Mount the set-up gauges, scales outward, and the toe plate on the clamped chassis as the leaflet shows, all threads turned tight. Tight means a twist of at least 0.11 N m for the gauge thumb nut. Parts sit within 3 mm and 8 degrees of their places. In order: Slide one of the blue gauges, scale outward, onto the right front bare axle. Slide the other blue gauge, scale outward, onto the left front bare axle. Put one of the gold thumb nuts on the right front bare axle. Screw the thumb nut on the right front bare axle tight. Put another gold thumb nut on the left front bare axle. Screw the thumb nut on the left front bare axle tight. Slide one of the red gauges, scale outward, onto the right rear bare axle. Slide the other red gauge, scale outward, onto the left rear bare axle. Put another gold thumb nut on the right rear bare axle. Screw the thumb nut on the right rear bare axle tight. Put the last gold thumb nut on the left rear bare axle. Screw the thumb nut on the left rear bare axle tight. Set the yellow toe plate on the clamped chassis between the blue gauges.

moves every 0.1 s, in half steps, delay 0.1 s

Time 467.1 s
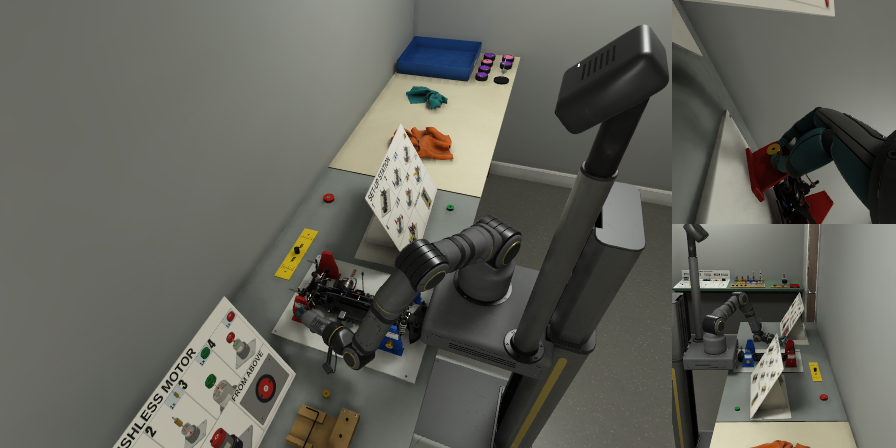C543 R461754428460562568435429527004t510529603i513554605m506537556e533673400

Rt501498500i500502500
Rt501498500i500502500
Rt501498500i500503500
Rt501498500i500502500
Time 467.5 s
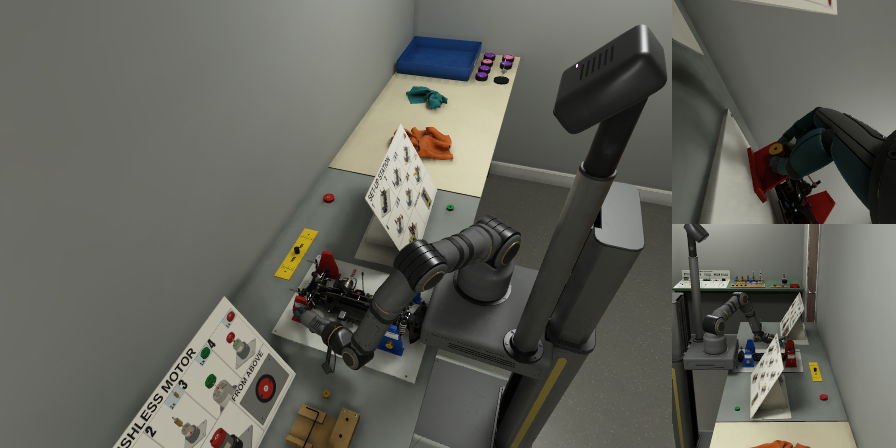C543 R460755429461562568435429527010t510524603i513557605m506537556e533673401

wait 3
R500494500t501497501i500501500m500500503
R499488498t502496501m500500505
R497474493i500502500
R494462487m500500504
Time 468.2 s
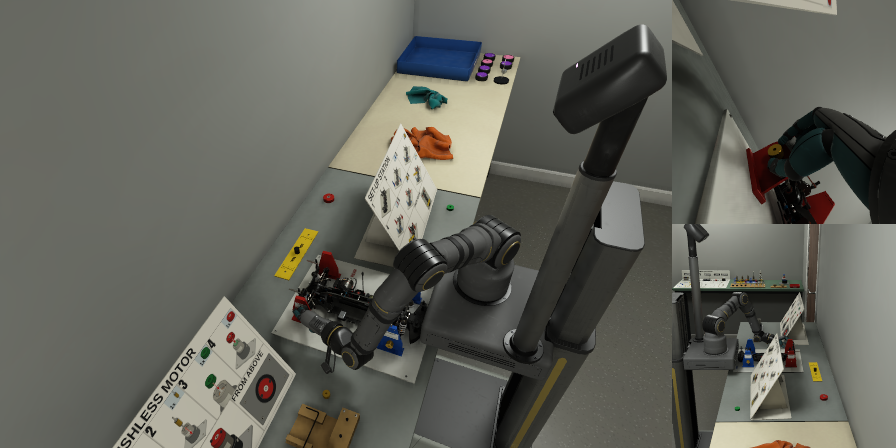C543 R460754429461562568435429527013t511522604i513558605m506537558e533673401

R492456484t501498500
R492456484
R494464487
R496474491
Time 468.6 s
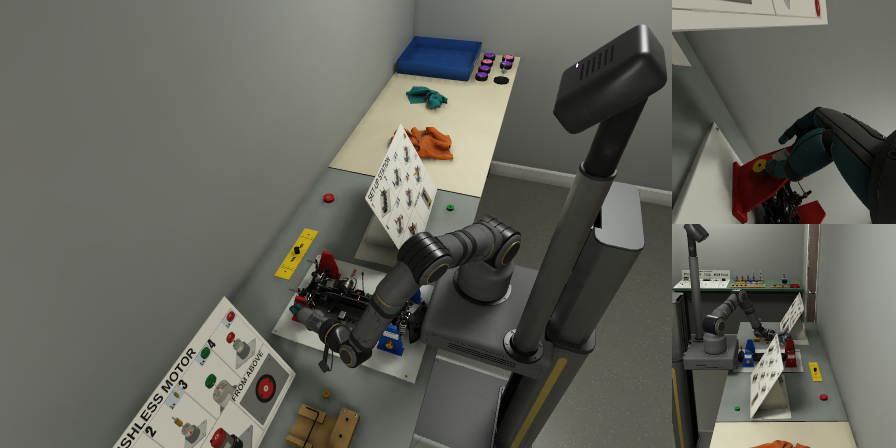C543 R459746426461562568435429527017t512519604i513560605m506537562e535667401

hold
R499494498
hold
hold
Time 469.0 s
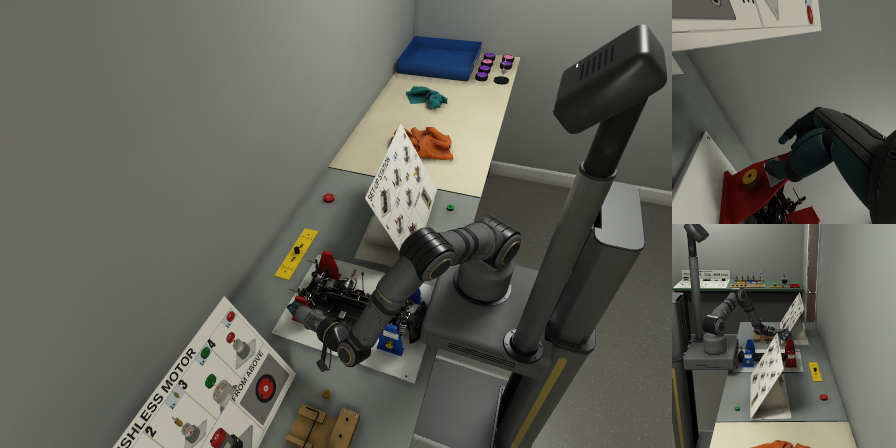C543 R459744424461562568435429527017t513519604i513560605m506537562e536666402

hold
R506502495493500503500t500498500i500502500
R514506487481498507500
R524510471464496513500
R531512459451494519500
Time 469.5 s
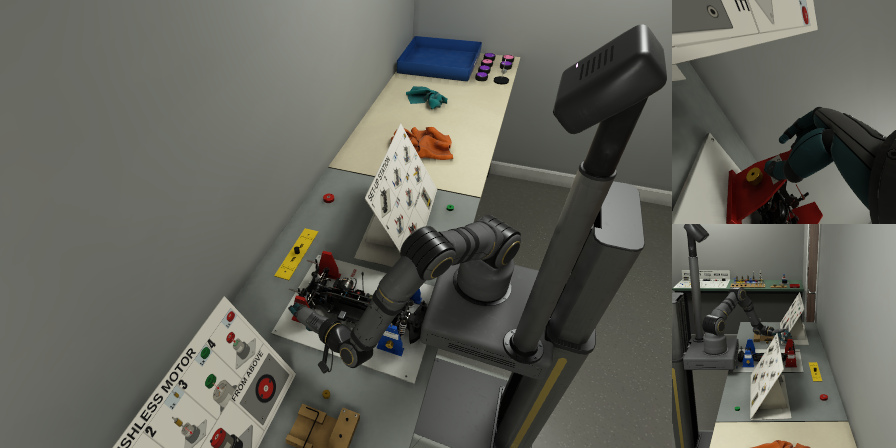C543 R460744423459565563436430531019t512517604i513561605m506537562e536665402

R540516450444494522500
R541518447440494522500
R543520446438494523500
R541522447437494521500
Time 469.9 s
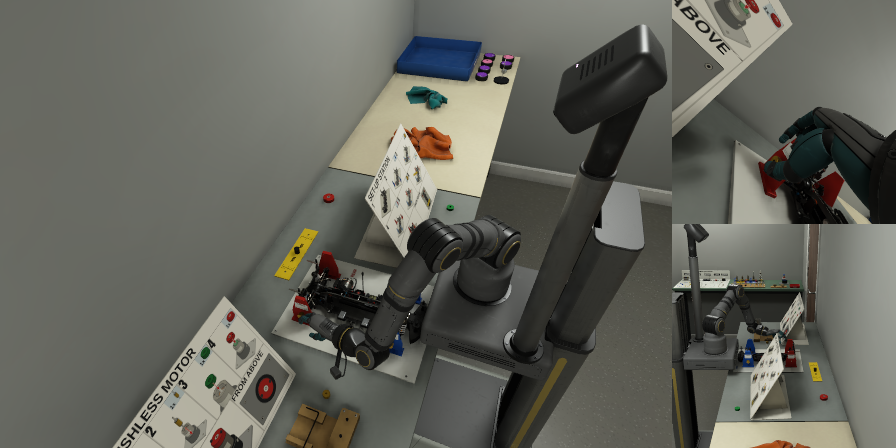C543 R466748413447577537444436552020t512517604i513562605m506537562e539660402

R541522447437494521500
R541522447437494521500
R542522449436494519500
R541524447436494519500
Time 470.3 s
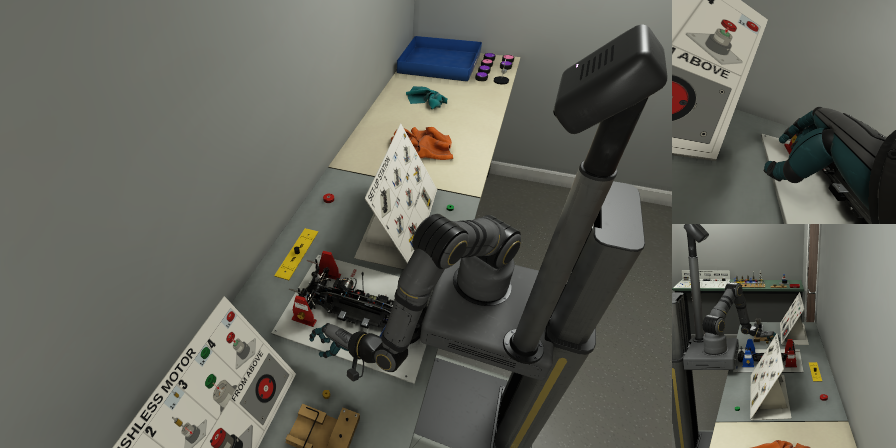C543 R473752402436577504449453572020t512517604i513562605m506537562e542657402

R541524447437492517500
R541526445437492517500
R540526448437494517500e501520479
R539524451439494516500
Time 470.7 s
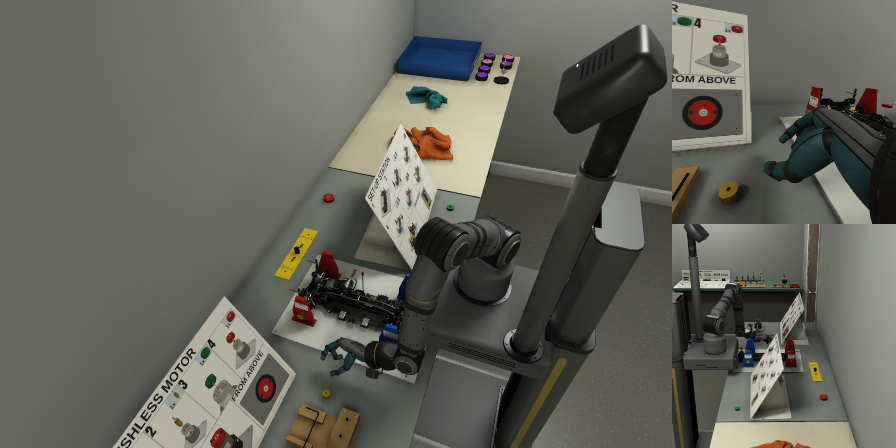C543 R481756389428562470449482584020t512517604i513562605m506537562e542659400

R531520459449496513500
R522514472464496508500
R511508486480498505500
hold
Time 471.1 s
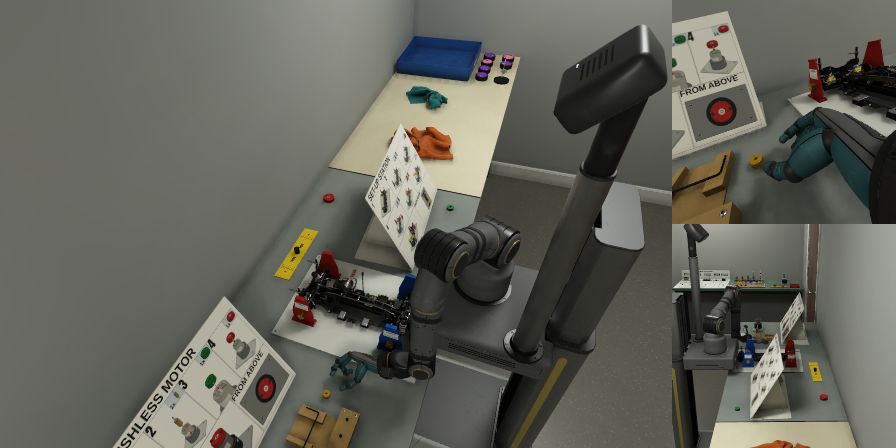C543 R486759383425548454447500585020t512517604i513562605m506537562e542663397

hold
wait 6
R494502496
R486506489
R479512483
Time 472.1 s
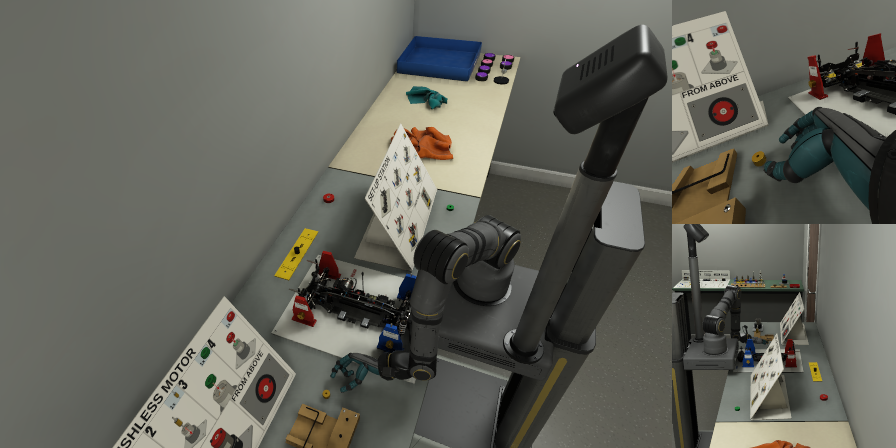C543 R486759382425547454447500585020t512517604i513562605m506537562e542663397

R474514483
R474516483
R475514485
R480512490
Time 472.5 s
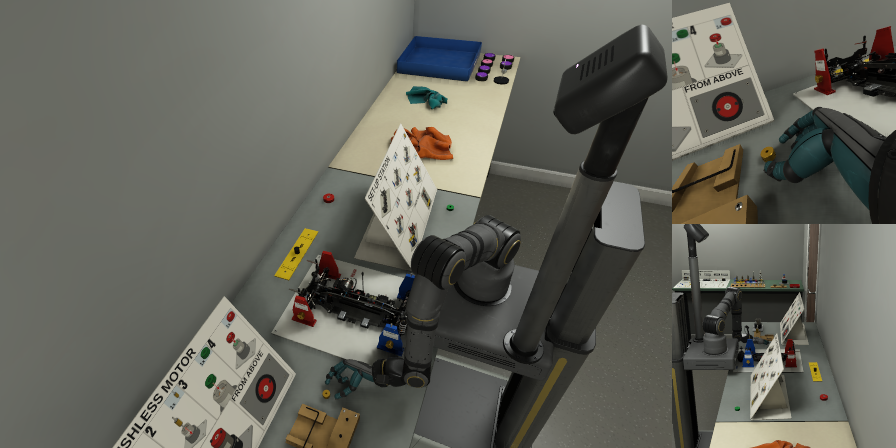C543 R482762379425547454447500585020t512517604i513562605m506537562e540666396

R486508493
R492504497498500501500
hold
hold
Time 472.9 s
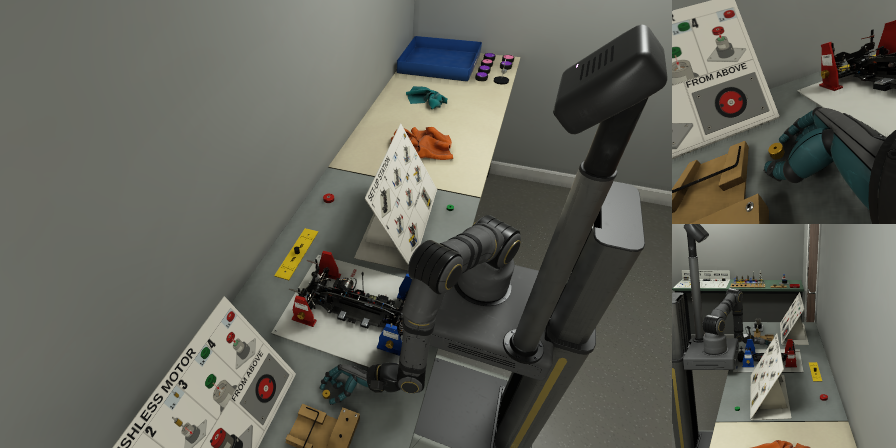C543 R479764377425547454447500585020t512517604i513562605m506537562e539669395

Rt500502500i499498500
Rt500504500i499496500
Ri500496500
Rt500503500i500496500
Rt500503500i500496500
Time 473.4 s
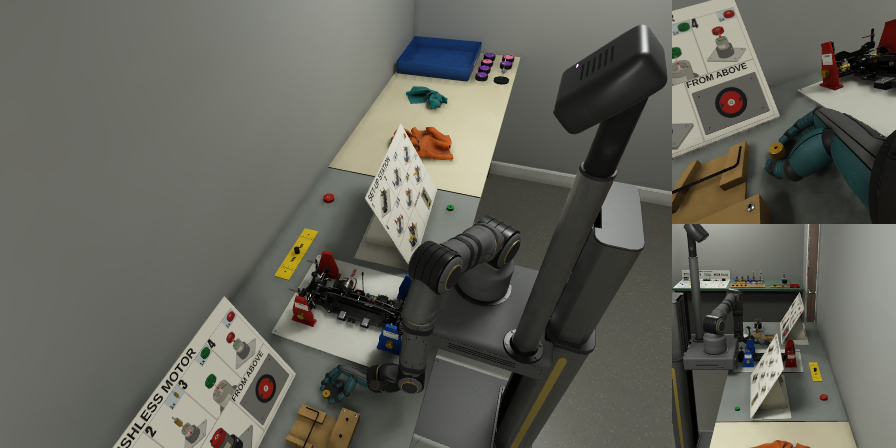C543 R479764377425547453447500585015t513520604i512558605m506537562e539669395

Ri500496500
Rt500503500i500496500
Rt500503500i500496500
Rt500503500i501496500
